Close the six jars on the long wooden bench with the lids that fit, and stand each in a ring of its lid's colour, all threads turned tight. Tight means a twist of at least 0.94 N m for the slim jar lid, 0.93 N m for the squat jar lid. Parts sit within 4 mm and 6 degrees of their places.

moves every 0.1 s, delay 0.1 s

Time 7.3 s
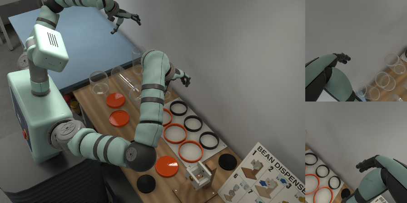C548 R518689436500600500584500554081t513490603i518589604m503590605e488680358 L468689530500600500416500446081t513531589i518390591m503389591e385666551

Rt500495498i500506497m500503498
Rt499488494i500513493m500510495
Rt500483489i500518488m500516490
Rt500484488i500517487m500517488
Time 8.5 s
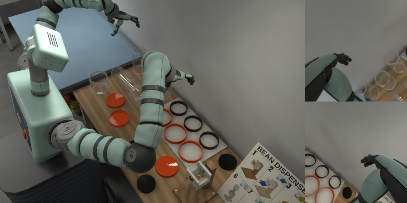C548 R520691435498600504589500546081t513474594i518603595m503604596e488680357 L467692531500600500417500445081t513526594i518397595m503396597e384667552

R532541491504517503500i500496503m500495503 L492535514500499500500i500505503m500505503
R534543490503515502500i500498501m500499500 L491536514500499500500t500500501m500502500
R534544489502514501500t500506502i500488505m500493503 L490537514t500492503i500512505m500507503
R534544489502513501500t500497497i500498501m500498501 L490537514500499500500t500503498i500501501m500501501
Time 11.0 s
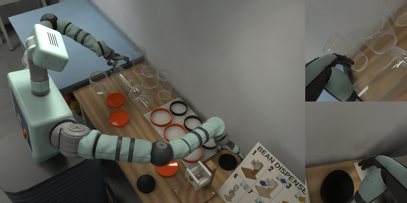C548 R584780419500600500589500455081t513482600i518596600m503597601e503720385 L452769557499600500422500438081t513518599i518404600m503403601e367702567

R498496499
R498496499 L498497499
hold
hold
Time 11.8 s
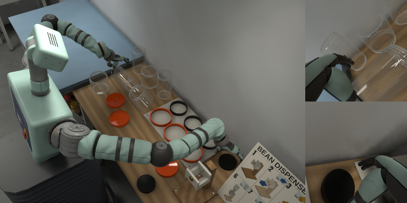C548 R583782418500600500589500455081t513482600i518596600m503597601e503720385 L452772557499600500422499438081t513518599i518404600m503403601e367703567

R499520499 L499528500
R499517499 L499525500
R498511500e500506510 L499518499
R498506499e501503508 L499510499
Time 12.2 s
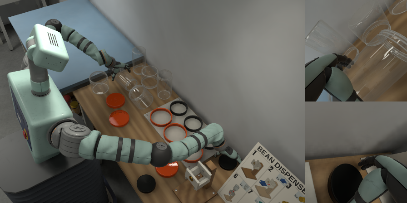C548 R584791418500600500589500455081t513482600i518596600m503597601e503725387 L453785557500600500422500437081t513518599i518404600m503403601e369710568

R498502499 L499504499
hold
hold
Rt500505502i500499501m500497502 Lt500498502i500502502m500503502
Rt500507504i500497503m500495503 Lt500496503i500504503m500505503
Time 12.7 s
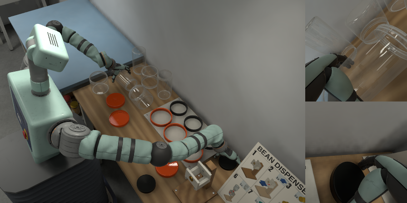C548 R584792418500600500589500455081t513482600i518596600m503597601e503726388 L453787557500600500422500437081t513518599i518404600m503403601e370712568

Ri500496502m500495503 Lt500495503i500506504m500505503
Rt500505502i500493503m500494502 Lt500494503i500508504m500506503
Rt500506502i500493503m500493502 Lt500497501i500503501m500506501
R499499500500501500500i500496502 Lm500506501
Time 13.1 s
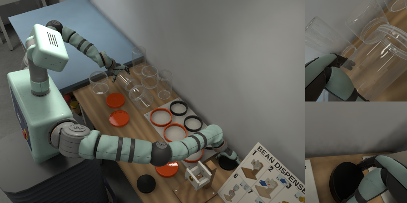C548 R584792418500600500589500455081t513489603i518591603m503593604e503725388 L453786557500600500422500437081t513515601i518408603m503409605e370712568

Ri500497501m500494501 Lm500505500
Rt500497499i500501500 Lm500505500
Rm500495501 Lm500505500
Ri500502499m500496501 Lm500505500
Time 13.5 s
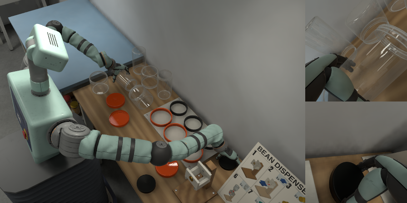C548 R584792418500600500589500454081t513490603i518590604m503590604e503726389 L453787557500600500422500437081t513513602i518409603m503416605e370712568

Lm500505500
Lt500499500m500501500
Lt500482504i500511503m500505500
Rt500508502i500496501m500498500 Lt500465503i500522504m500511499
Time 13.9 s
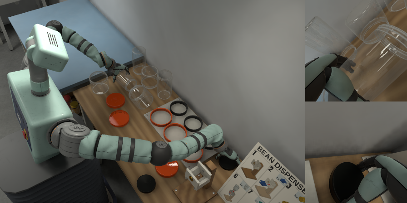C548 R584792418501600500589499454081t512488603i518591603m503590605e503726389 L453787557500600500422500437081t513511603i518411604m504419605e370712568

Rt501526504i500484504m500492501 Lt502453499i499530503m500517499
Rt502543501i499474504m500486501 Lm500518498
Rt502547497i499468503m500481501 Lt503453496i499533501m500526496
Rt502546496i499464503m500482500
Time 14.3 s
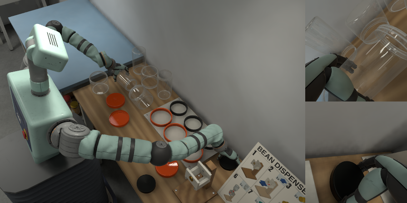C548 R584792418500600500589500454077t512498605i518589604m503586605e503726389 L452786557500600500422500437072t513503604i517416605m503420605e370712568

R498499499 L499498500
R498492499m501484500 L499494499
R498483500502499500500 L500488499
R493475502509495497500 L500479499500501500500
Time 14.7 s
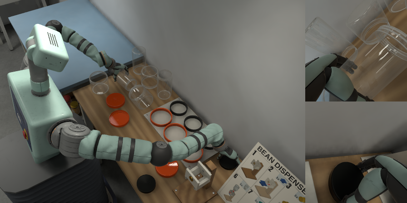C548 R584790418500600500589500454077t512496605i519587605m503584605e503725388 L452785557500600500422500437071t513503604i517418605m503421605e370712568

R484470506516492495500 L499472499e497483500
R472467513519492495500 L499468495499501500500e499482499
R461468521520492496500t504547496 L500467490499501500500e499486499
R455468527519492498500 L502469487500501499500e503485498
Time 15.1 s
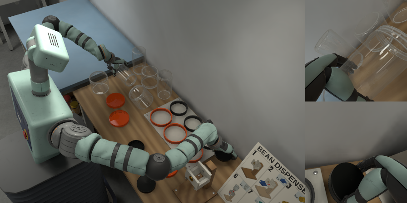C548 R575777423506597523593503464077t511496605i519587605m503584605e501718371 L453773555500600499421500438071t513503604i517419605m503422605e368705568

R453468530518493499500 L503470485500502499500e505488498
R452469531517494500500 L502471484499502500500i500529500m501523496e505490498
R451469531516493501500 L502471484e505487498
R451469530516493501500 L503470483
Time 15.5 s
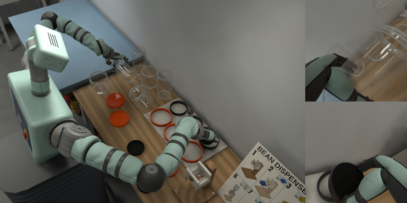C548 R555764437505588548596509475077t512496605i519587605m503584605e495712357 L454761549501600499420500440071t513503604i518419605m503422605e368699567

R451471531516493502500 L503472481499501499500
R451474532516493503500t505547496i497466502 L503474479499502499500
R451475532517493503500 L503474479
R450476532517492504500 L504475478500501500500
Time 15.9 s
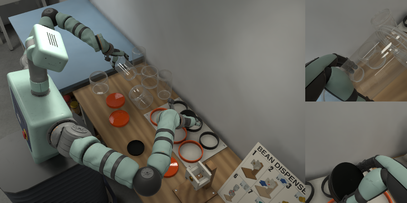C548 R534752451497574567598515487077t513496605i518587605m503584605e493709353 L456749540502600498419500441071t513504604i518419605m504422605e371693566

R449477533517492505500 L504476476499502500500
R449479533517491505500 L504478475499502500500
R449481534517491505500 L504480475499502499500
R449482534517490506500 L504484476499502499500
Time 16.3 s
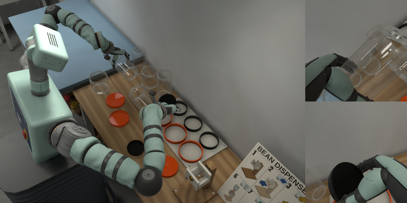C548 R511742466484555582597523504077t514496605i517587605m503584605e493712354 L458739529502600497418500443071t513504604i518419605m504422605e377688563

R449483534517489508500 L505488479499502499500
R450484535519487510500t501547496e508530523 L505492485
R453485534521484512500e504536524 L504496491
R467490526519484512500 L502498496
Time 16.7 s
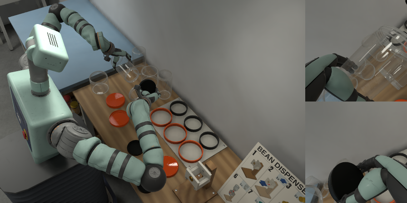C548 R486734484459523588589532532077t514496605i517587605m503584605e497728366 L461735521503600496416500445071t513504604i518419605m504422605e384685561

R481496517515486510500
R489499512509491506500
R492499510504497503500t500547496
R494499507
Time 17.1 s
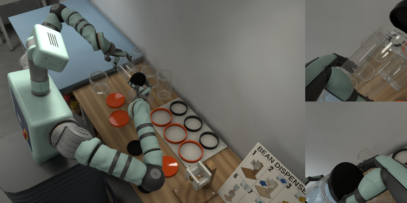C548 R480732489446506584580535549077t514496605i517587605m503584605e497735369 L461735521503600496416500445071t513504604i518419605m504422605e385685561

Li498527500
hold
hold
hold
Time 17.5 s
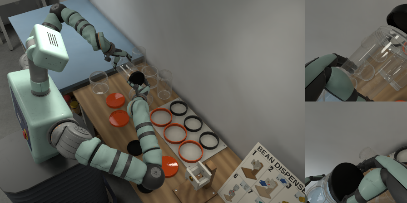C548 R480732491446505584580535549077t512496605i517587605m503584605e497737372 L461735521503600496416500445071t513503604i517419605m503422605e385685561

hold
R500499499
R500500499
hold
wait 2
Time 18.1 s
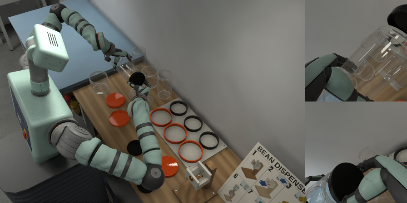C548 R480733490446505584580535549077t512496605i517587605m503584605e496737371 L461735521503600496416500445071t513503604i517419605m503422605e385685561

R496499504502500501500
R493500509505501503500
R491500510506502503500
R492499510505502503500
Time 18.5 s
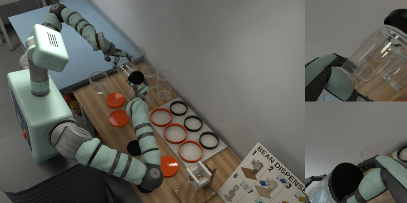C548 R478733493447500585579535550077t512496605i517587605m503584605e495742374 L461735521503600496416500445071t513503604i517419605m503422605e385685561

R493499508503501502500e492521513
R494499506e493516511
R496499504e496510508
R497499503e497508507
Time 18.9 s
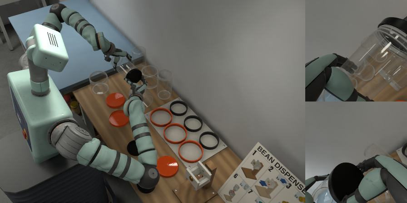C548 R476733497448495585579535550077t512496605i517587605m503584605e492751379 L461735521503600496416500445071t513503604i517419605m503422605e385685561

R497499503e497508506 Lt501454496m501524497
Re497506505
hold
L499499498500501500500
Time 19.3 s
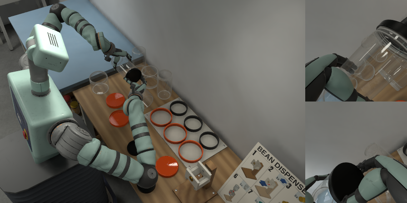C548 R475733498448495585579535550077t512496605i517587605m503584605e491754381 L461735521503600496416500445071t512503604i517419605m503422606e384685561

hold
hold
R497498500494501510500
R497498500486501522500t504547496m502485500
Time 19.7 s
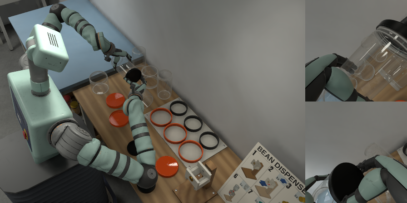C548 R475733497449495586579537549077t511496605i517587605m503584605e491754381 L461735521503600496416500445071t512504604i516419605m503422606e384685561

R497497501479501532500
R498496501474502540500
R498495500471502544500 L499498498
R498495500471502544500
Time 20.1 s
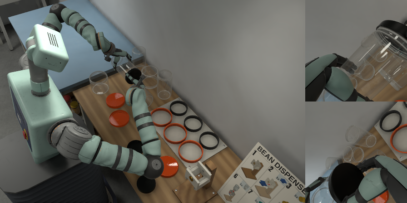C548 R475733498453499588548584527077t510496605i518587605m504584605e496745386 L461735521503600496416500445071t512503604i516419605m503422606e384685561

R498495501471502544500
R499495501471502544500t507547496
R500495501471502544500
R500496502471502544500
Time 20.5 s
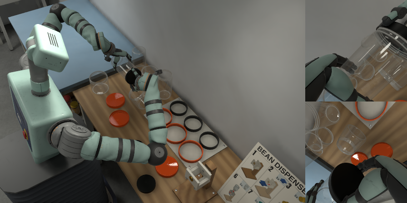C548 R475732498454507589484597484077t511496605i518587605m504584605e500737396 L461735521503600496416500445071t512503604i516419605m503422606e384685561

R500496502471502544500e495503528
R501497502471502544500
R501498502471502545500
R501498502471502545500
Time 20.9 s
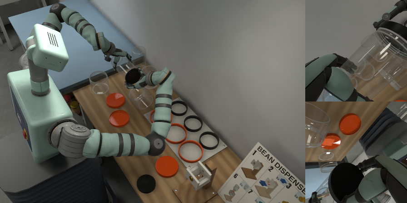C548 R476731498450513585430552451077t512496605i518587605m504584606e498738406 L461735521503600496416500445071t512504604i516419605m503422606e384684561

R501499502472502544500
R501500502472503544500
R500501502471503544500
R500501501471502544500e479534506
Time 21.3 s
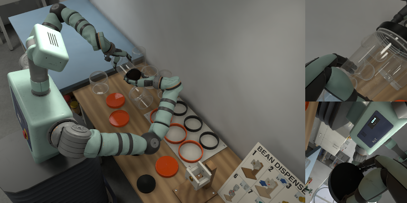C548 R476731499443514581419475447077t513496605i518587605m504584605e493745413 L461735521502600496416500445071t512503604i517419605m503422606e384685561

R500501501471502544500
R500502501471503545500
R499502500471503545500
R498502500471503544500
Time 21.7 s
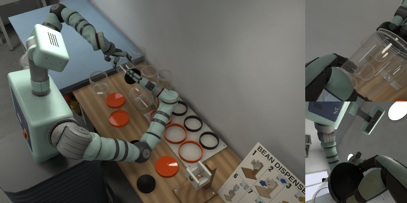C548 R477732499438509578456414475077t513496605i518587605m504584605e484761412 L461735521503600496416500446071t511503604i517419605m503422606e384685561

R498502500471503544500
R498502499471503545500e471528475
R498502499471503545500
R497501500471503545500 Lt504455496i500526500m500524496
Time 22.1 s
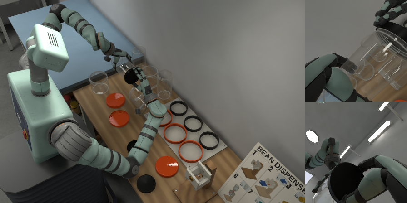C548 R476733499437502578520404518077t513496605i518587605m504584605e471775402 L461735521503600495416500446071t511504604i517419605m503422606e384685561

R496500500471502544500
R495499499472502544500
R496498499472502545500e550450467
R496499499472502545500e547446481
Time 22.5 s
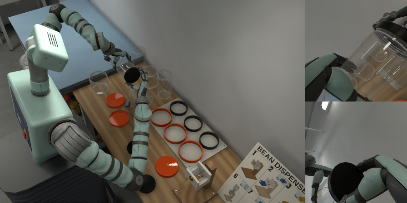C548 R475733499441494581572451549077t513496605i518587605m504584606e476771385 L461735521503600495416500446070t511503604i516419605m503422606e384685561

R496501500472502540500e532458494
R496500500475502535500e519474503
R495499500480501527500e510486507
R496499500486500519500e506493508
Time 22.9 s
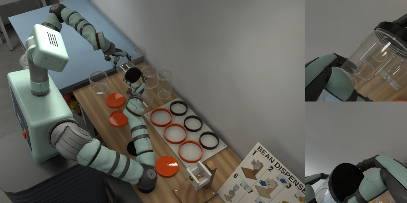C548 R475733499448494585583517553076t507497605i520587605m505585606e490754380 L461735521502600495416499445070t512504604i516419605m502422606e384685561

R497499501492500511500t515546497i495466502m498483500
Rt519545497i495465502
Rt521546497i494465502
Rt522546497
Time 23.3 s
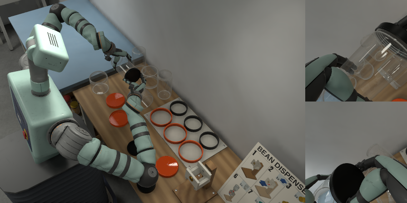C548 R475733499449495586581531550076t503497604i521587605m506586606e491753382 L461735521501600494416498445070t511504604i516420605m502422606e384685561

hold
R498499501496500507500t521547496m497483499e501498505
R498499502493500510500e501500508
R498499502494500508500t522548496
